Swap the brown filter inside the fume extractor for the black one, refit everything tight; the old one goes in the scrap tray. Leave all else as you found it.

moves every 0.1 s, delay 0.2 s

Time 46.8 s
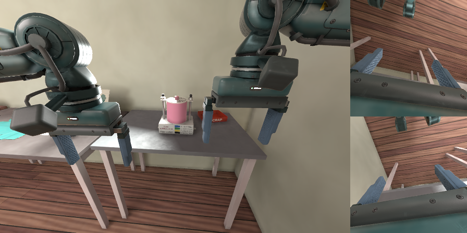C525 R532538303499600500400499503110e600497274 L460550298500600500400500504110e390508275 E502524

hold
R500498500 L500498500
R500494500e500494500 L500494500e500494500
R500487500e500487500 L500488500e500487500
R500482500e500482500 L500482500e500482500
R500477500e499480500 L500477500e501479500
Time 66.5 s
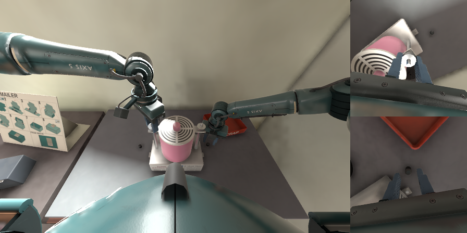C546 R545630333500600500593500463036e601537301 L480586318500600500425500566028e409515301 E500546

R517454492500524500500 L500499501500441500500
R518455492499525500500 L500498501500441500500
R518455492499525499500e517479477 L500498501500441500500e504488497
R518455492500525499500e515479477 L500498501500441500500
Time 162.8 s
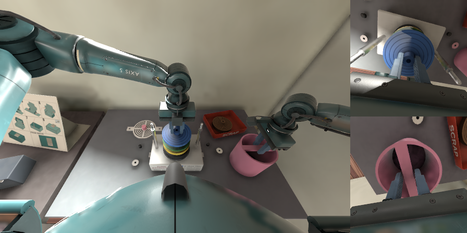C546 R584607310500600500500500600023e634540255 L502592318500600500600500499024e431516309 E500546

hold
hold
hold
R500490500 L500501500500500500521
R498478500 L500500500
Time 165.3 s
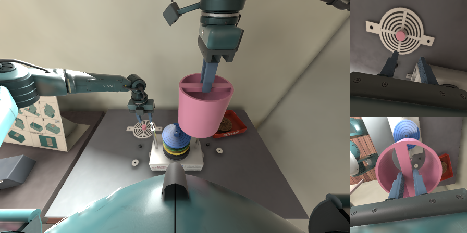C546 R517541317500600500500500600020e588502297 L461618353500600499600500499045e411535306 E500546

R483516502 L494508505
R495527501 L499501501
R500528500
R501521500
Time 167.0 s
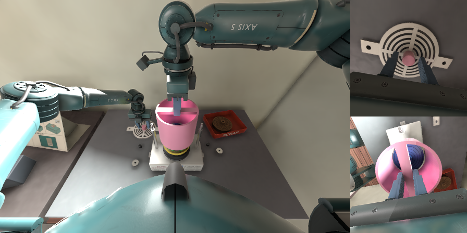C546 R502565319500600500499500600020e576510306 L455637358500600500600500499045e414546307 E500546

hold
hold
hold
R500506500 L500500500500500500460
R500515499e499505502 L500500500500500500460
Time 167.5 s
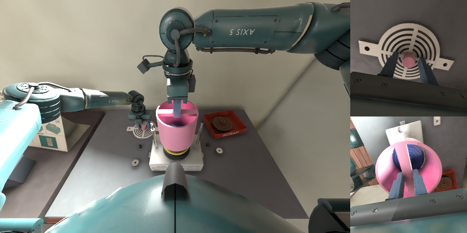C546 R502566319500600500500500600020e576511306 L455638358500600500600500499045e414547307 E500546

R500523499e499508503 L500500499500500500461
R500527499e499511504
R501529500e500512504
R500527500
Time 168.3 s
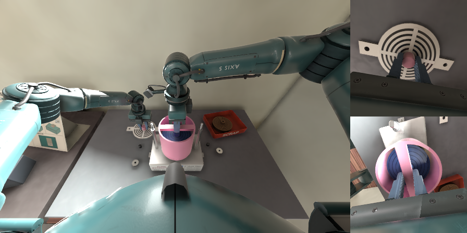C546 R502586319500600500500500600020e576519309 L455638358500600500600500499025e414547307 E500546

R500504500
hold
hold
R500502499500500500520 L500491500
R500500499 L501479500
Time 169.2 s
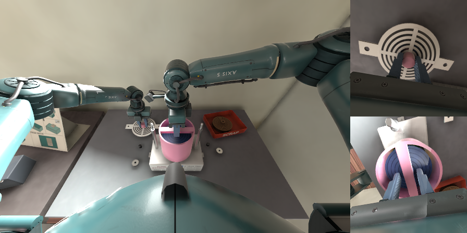C546 R502589319500600500500500600040e576521309 L455630358500600500600500499025e412542306 E500546

R514473501500492500500 L517454485499500500500
R526469502500485500500 L517454485e500471496
R539475503500478500500 L518454485e501474496
R549485504500473499500 L518454485e502476496
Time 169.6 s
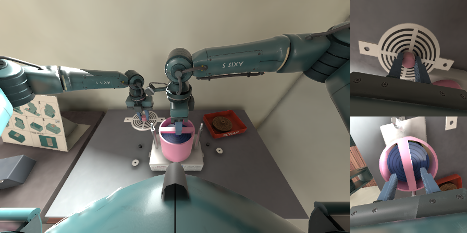C546 R505581319500600500494500600051e579518308 L462609352500600500600500499025e409530304 E500546

R552497503499471499500 L517455485e504476496
R551506504499469500500 L518454485
R546520503500470500500 L520457483
R541531503500470500500 L523461480
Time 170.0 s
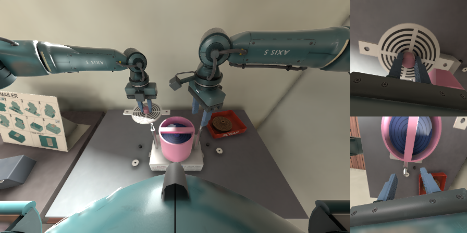C546 R524574320500600500458500591051e597518300 L469589346500600500600500499025e410519303 E500546

R538537503499470500500 L529472475
R536538503500471500500e522518481 L535484470
R534541502500473500500 L538494467
R529543502500476500500 L538498467
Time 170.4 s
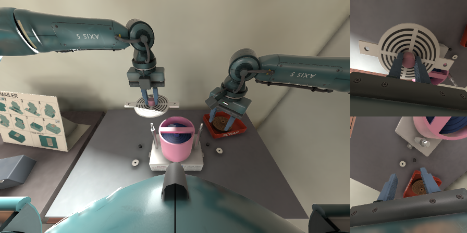C546 R543586322499600500422500562051e612528291 L480572337500600500600500499025e415510302 E500546

R520548502500484499500 L534500470
R510551501500492499500 L529501475
R503550500500497500500 L519506484
R500548500e496517505 L510509491
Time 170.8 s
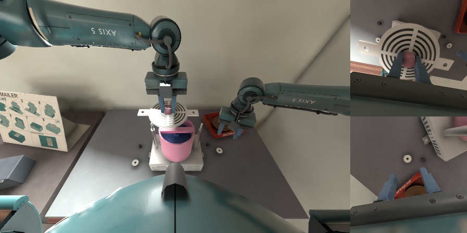C546 R556606323500600500405500532051e619537285 L496570323500600500600500499025e425506303 E500546

R499537500e494512506 L504507497e505500501
R499524500
R500512500
hold
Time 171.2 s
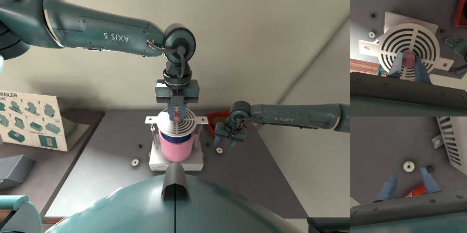C546 R557626323500600499404500530051e617544287 L502573318500600500600500499025e430506304 E500546

hold
hold
hold
R500508500 L500504500
R500515500 L500508500
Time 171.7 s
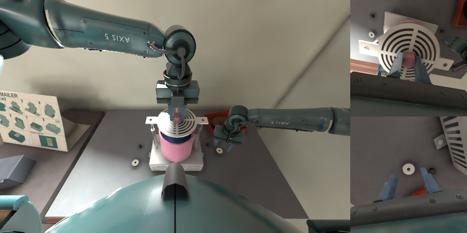C546 R557629323500600500405500530051e616546287 L502573318500600500600500499025e430506304 E500546

R501517500 L500510500
R501515500 L500509500
R500512500 L500508500
R500510500 L500508500
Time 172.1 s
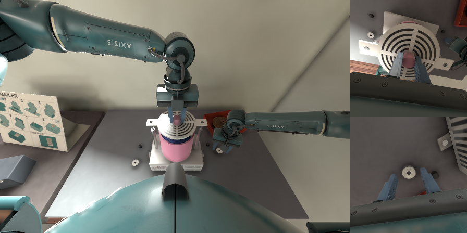C546 R557635323500600499405500530051e615548288 L502577318500600500600500499025e430507305 E500546

R499506500
L500501500
hold
hold
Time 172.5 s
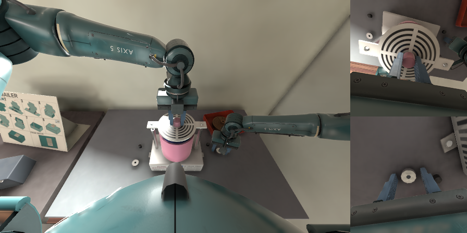C546 R557639323500600500405500530051e614550288 L502579318500600500600500499025e430508306 E500546

R501500500500500500460 L500507500
R501500500500500500460 L499514500
R500500500500500500460 L499516500
R500500500500500500461 L500513501
L500507500
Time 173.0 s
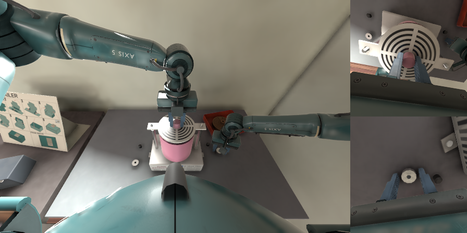C546 R557639323500600500405500530039e614550288 L502582318500600500600500499025e430510306 E500546

R500500500
hold
hold
L500501500500500500521
R500498500 L500500500
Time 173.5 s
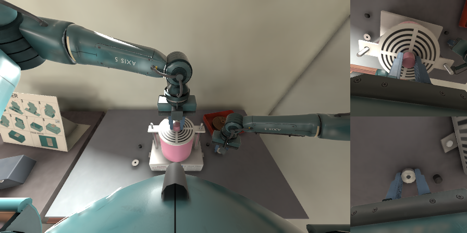C546 R557639323500600500405500530028e614550288 L502585318500600500600500499025e430511307 E500546

R499490500
R499478500500498500500 L500498500
R495464500500494500500 L500495500
R491454499500489500500 L500492500
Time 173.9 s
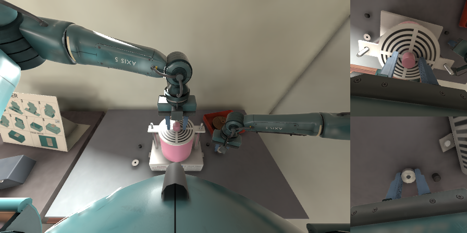C546 R557636323500600500404500529028e615549288 L502586318500600500600500499046e430511307 E500546

R488450498500483500500 L500487500
R485448498500479500500e497475504 L498481500e500496498
R483449498500478500500e494475506 L490475498500498500500e490486492
R483449498499478500500e493476506 L479473495500496500505
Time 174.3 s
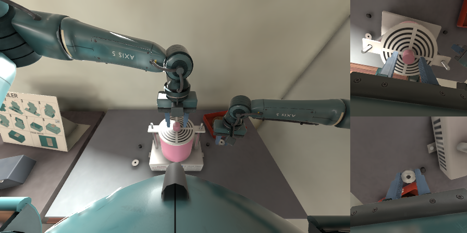C546 R553615322500600500400500509028e616542287 L502581318500600500600500499046e430510306 E500546

R482449498499478500500 L465483491500494500500
R480450498500478500500 L454496488500493500500
R478451497500478500500 L448503487500492500500
R476453497500478500500 L447507487500491501500
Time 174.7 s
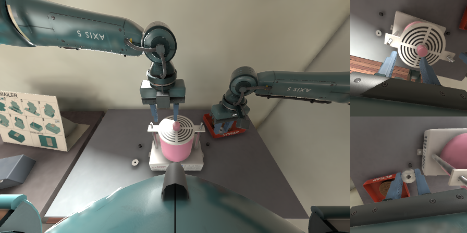C546 R545592321500600500403500475028e613530290 L490572315500600500600500506051e420505301 E500546

R470459496500478500500 L451516488500490501500
R465469496499480500500 L457527490500490500500e463514479
R469480497499484500500 L463537492499491500500
R478489497500490500500 L470544493499491501500
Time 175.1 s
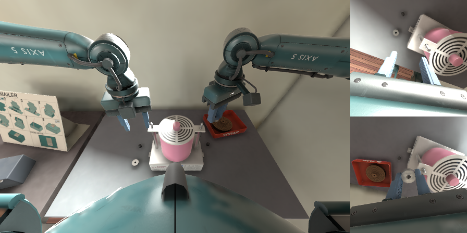C546 R532572320500600500417500444028e605522295 L468577309500600501598500521051e399508291 E500546

R489496498501495500500 L477549494500493501500
R497499500 L483551496501495501500
L491552498500497500500e500522507
L497553500500499500500e507522513
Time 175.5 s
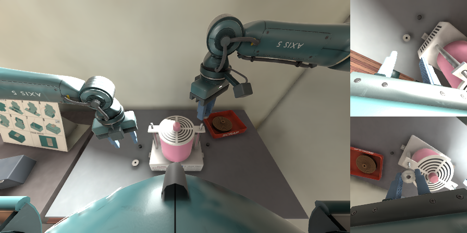C546 R524568318500600500425500433028e597518300 L456598306500600500595500532051e388518286 E500546

L499553501e508526514
L500550500e504534510
L500539500e502530506
L500526500
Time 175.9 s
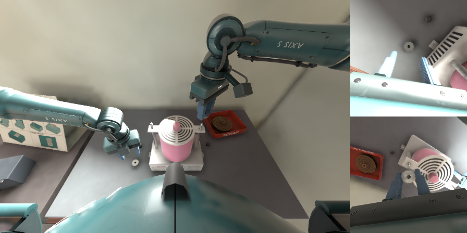C546 R524568318500600500425500434028e597518300 L454621306500600499594500533051e390529290 E500546

L500512501
R500500500 L500503500
hold
hold
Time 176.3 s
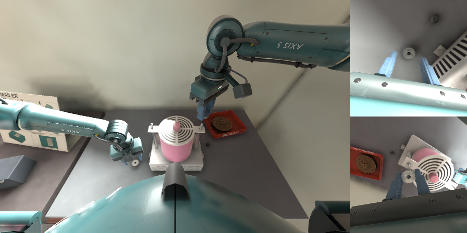C546 R524569319500600500425500434028e597518300 L454631306500600500594500533051e391539292 E500546

R500506500 L500507500
R500513500 L501514500
R499516501 L500516500
R499516501 L500513499e501512500
R500513499 L500512499e498513498
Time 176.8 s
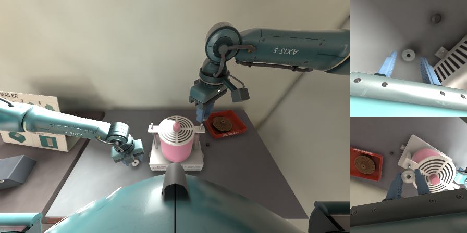C546 R524572319500600500425500434028e597520300 L455635306500600500594500533051e392540293 E500546

R500510499e501502500 L500510500e499512499
R500508500e500501500
R500507500e500503501 L500501500
Re499503501
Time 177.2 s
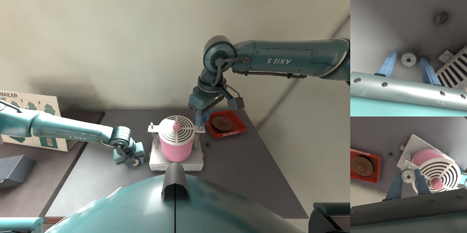C546 R524577319500600500425500434028e597522301 L455639305500600500594500533051e392545293 E500546

hold
R499501501
hold
R499500500500498501500 L500500500500500500460
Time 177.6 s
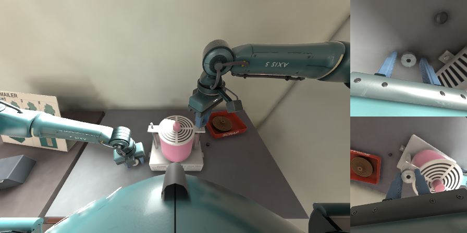C546 R524579319500600500425500434028e597523301 L455639305500600500594500533051e392546293 E500546

R499502500500485501500 L500500500500500500460
R499504501500472500500 L500500500500500500460
R499505501500467500500 L500500500500500500460
R499506501500470500500e500503501
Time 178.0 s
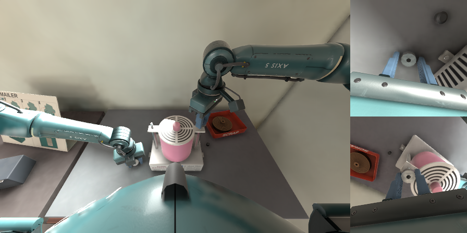C546 R524580319500600500436500423028e597523301 L455639305500600500594500533037e392546293 E500546

R499509501500482500500
R499510500500493500500
R499507501
hold
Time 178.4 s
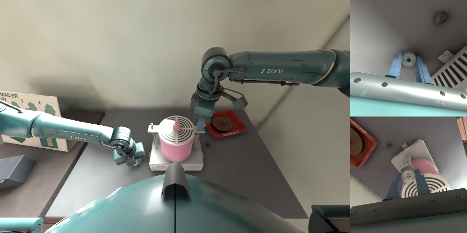C546 R524583319501600500467500406028e597526302 L455639306500600500594500534028e392546293 E500546

hold
R499502501
R499503501
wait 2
R499503501500519501500 L499492501
R499503501500539501500 L499481501500499500500
